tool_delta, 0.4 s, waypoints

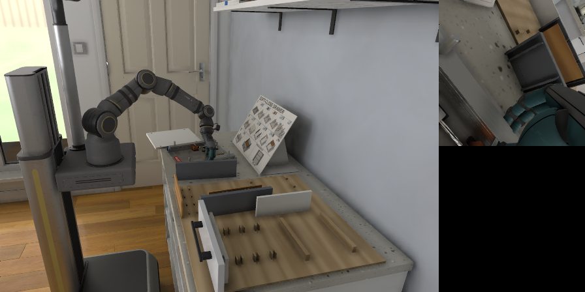R -42 593 1317, -21 98 -2, 40 7 -91, 18, tips 12 24 104, 20 55 105, 6 55 105. Base. Camera 627, 1 37 93, 100 -2 0

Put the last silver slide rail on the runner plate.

R499500501492500502485t502523491i498487495m498489496 B500500500
